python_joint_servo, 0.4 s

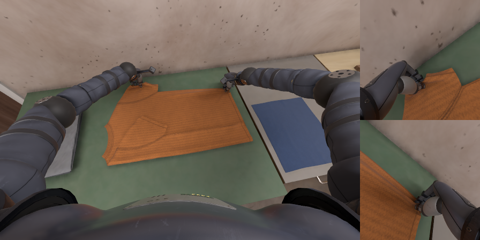R joints 77 31 -120 56 73 -18 38, 693 -261 845, 1 0 -100, 98 18 1, 0, tips 14 39 125, 21 52 126, 3 51 126, -12 47 122, -28 49 110. L joints 59 25 -76 53 35 -47 55, 715 224 857, 1 1 -100, -98 -18 -1, 0, tips 15 -41 125, 21 -55 127, 3 -50 126, -13 -47 122, -28 -49 109. Torso joints 798. Base. Head 0 60. Camera 118 0 1492, 50 0 -87, 0 -100 0
right.servo_j([1.335, 0.540, -2.087, 0.977, 1.276, -0.323, 0.670])
right.gripper.move(0.000)
right.move_thumb(0.014, 0.039, 0.125)
right.move_index(0.021, 0.052, 0.126)
right.move_middle(0.003, 0.051, 0.126)
right.move_ring(-0.012, 0.047, 0.122)
right.move_little(-0.028, 0.049, 0.110)
left.servo_j([1.032, 0.430, -1.323, 0.933, 0.618, -0.828, 0.955])
left.gripper.move(0.000)
left.move_thumb(0.015, -0.041, 0.125)
left.move_index(0.021, -0.055, 0.127)
left.move_middle(0.003, -0.050, 0.126)
left.move_ring(-0.013, -0.047, 0.122)
left.move_little(-0.028, -0.049, 0.109)
torso.move(0.798)
base.move(0.000, 0.000, 0.000)
head.move(-0.001, 1.051)

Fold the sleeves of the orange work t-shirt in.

right.servo_j([1.334, 0.604, -2.028, 1.074, 1.072, -0.342, 0.819])
right.move_thumb(0.019, 0.072, 0.108)
right.move_index(0.019, 0.031, 0.117)
right.move_middle(0.005, 0.041, 0.120)
left.servo_j([1.041, 0.534, -1.315, 1.165, 0.573, -0.937, 1.042])
left.move_thumb(0.019, -0.076, 0.108)
left.move_index(0.019, -0.034, 0.117)
left.move_middle(0.005, -0.040, 0.120)
left.move_ring(-0.013, -0.046, 0.122)
